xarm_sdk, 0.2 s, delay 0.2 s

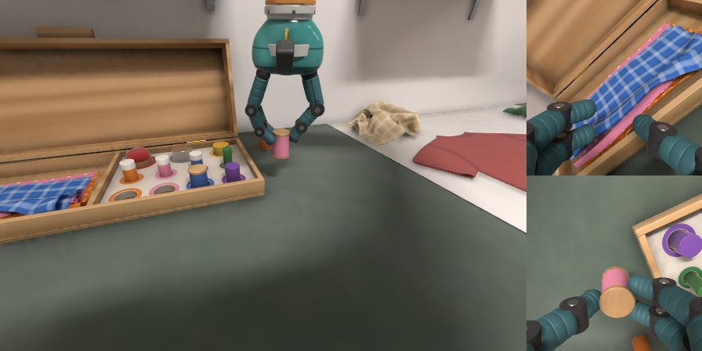R 484 -204 90, 9 -3 -100, 47 88 1, 18, tips 0 -18 145, 12 19 146, -12 17 147. L 485 243 84, 88 -10 -47, -41 -66 -63, 29, tips 0 24 145, 12 -23 147, -12 -23 147. Base. Head -24 30. Camera 183 -37 210, 79 -35 -50, -41 -91 0
right.set_servo_cartesian([483.6, -203.7, 90.2, 179.3, 5.2, 151.7])
right.set_gripper_position(124)
right.move_thumb(0.0, -17.6, 145.3)
right.move_index(11.5, 18.7, 146.2)
right.move_middle(-11.5, 17.1, 146.7)
left.set_servo_cartesian([485.1, 243.1, 83.8, -126.6, -38.4, -71.5])
left.set_gripper_position(197)
left.move_thumb(0.0, 23.7, 145.4)
left.move_index(11.5, -22.6, 146.6)
left.move_middle(-11.5, -22.6, 146.7)
base.move(0.0, 0.0, 0.0)
head.move(-23.9, 30.0)

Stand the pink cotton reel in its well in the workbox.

right.set_servo_cartesian([472.0, -128.1, 95.1, 179.4, 4.9, 147.1])
right.set_gripper_position(25)
right.move_thumb(0.0, -13.7, 144.1)
right.move_index(11.5, 15.5, 145.4)
right.move_middle(-11.5, 12.9, 145.4)
left.set_servo_cartesian([485.2, 243.2, 83.8, -126.6, -38.4, -71.5])
left.set_gripper_position(201)
left.move_thumb(0.0, 23.8, 145.4)
left.move_index(11.5, -23.5, 146.8)
left.move_middle(-11.5, -22.9, 146.2)
base.move(0.2, -0.1, 0.0)
